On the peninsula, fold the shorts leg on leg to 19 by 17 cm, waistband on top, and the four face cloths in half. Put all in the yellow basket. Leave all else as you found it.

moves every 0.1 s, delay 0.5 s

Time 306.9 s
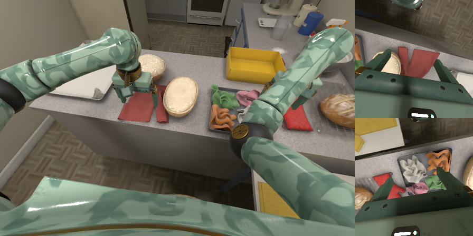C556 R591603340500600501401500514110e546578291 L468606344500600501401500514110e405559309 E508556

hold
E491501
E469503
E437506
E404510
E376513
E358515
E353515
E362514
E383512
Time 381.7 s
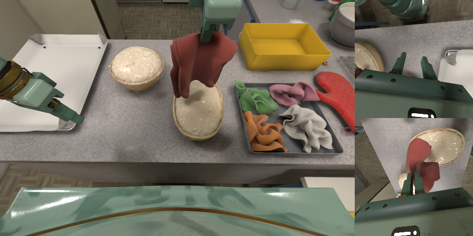C560 R519550336498594534503534406006e589517309 L437584301526597501408524531040e368542254 E500560

B502489500
B502490499
B502490499
B502490500
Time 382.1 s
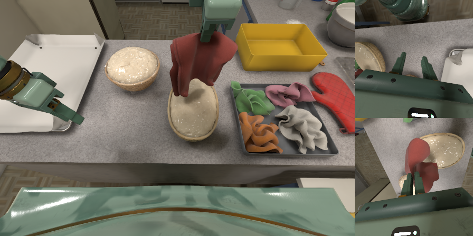C560 R519550336498594534503534406006e589517309 L437584301526597501408524531040e368542254 E500560

B502490500
B502491500
B502492500
B502493500
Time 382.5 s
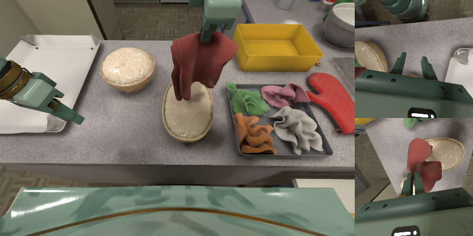C560 R519550336498594534503534406006e589517309 L437584301526597501408524531040e368542254 E500560

B501493500
B501494500
B501495500
B501495500
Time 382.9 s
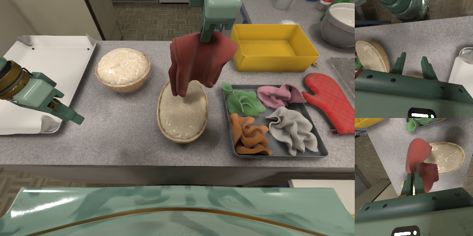C560 R519550336498594534503534406006e589517309 L437584301526597501408524531040e368542254 E500560

B501496500
B501497500
hold
hold
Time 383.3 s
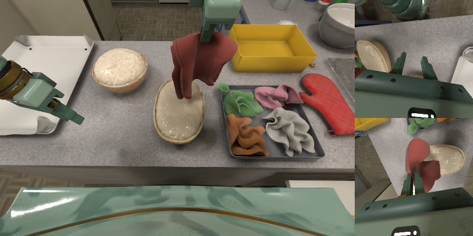C560 R519550336498594534503534406006e589517309 L437584301526597501408524531040e368543254 E500560

hold
hold
hold
hold
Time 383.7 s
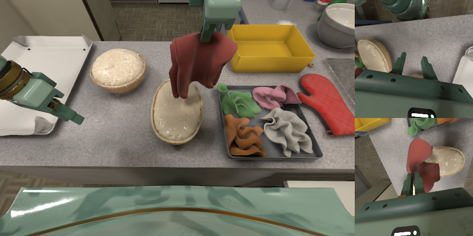C560 R519550336498594534503534406006e589517309 L437584301526597501408524531040e368542254 E500560

hold
hold
hold
hold
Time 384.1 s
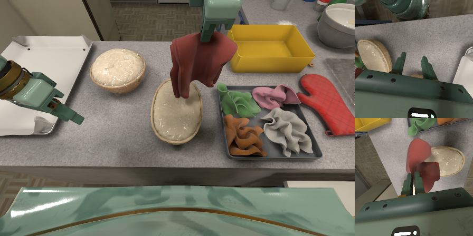C560 R519550336498594534503534406006e589517310 L437584301526597501408524531040e368542255 E500560

hold
hold
hold
hold
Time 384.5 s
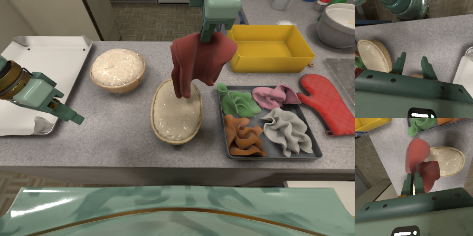C560 R519550336498594534503534406006e589517309 L437584301526597501408524531040e368542254 E500560

hold
hold
hold
hold
